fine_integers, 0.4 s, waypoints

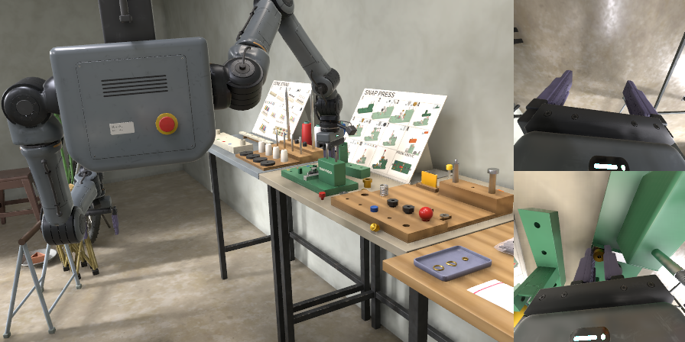R 322 -568 851, 0 0 -100, -64 76 0, 20. L 470 221 673, 0 0 -100, 0 100 0, 94. Base. Camera -1126 -71 1268, 95 -16 -26, -19 -98 -7
32217,-56840,85082,10769,-29489,-8,1980,46977,22131,67288,0,31408,2,9400,0,0,0

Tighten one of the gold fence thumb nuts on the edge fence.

31972,-57129,85076,-1921,-31326,72,0,46867,22041,67249,0,31415,0,9400,-7,-3,-1
